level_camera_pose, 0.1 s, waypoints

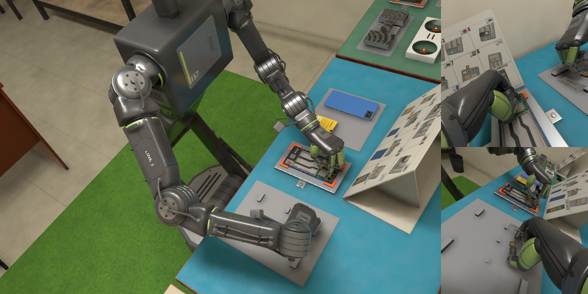R 15 990 491, -22 97 14, 53 0 85, 9, tips 18 30 106, 18 65 108, 7 44 74, -10 40 66, -22 39 59. L 140 977 643, 5 88 -48, -71 37 60, 0, tips 21 -44 80, 17 -48 124, 6 -44 74, -10 -40 66, -22 -39 59. Base. Camera 1010, -14 77 62, 98 18 0
R504748373478597514553500585009t500500500i500500500m500500500r500500500l500500500 L535744411505588452429537560000t500500500i500500500m500500500r500500500l500500500 B500500500

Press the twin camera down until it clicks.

R504748373479597514554500584010 L534748411505587451429537560000i499497501l500500501
